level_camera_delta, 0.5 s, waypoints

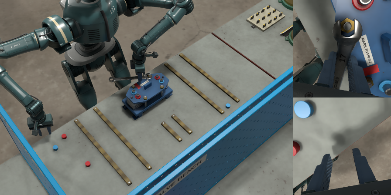R -508 1511 935, 0 100 0, -97 0 -23, 35. L -41 1417 1220, 0 100 0, 9 -1 -100, 20. Base. Camera 2364, 0 80 61, 100 0 0

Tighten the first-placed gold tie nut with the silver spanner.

R500500500 L501500507501514500480 B500500500
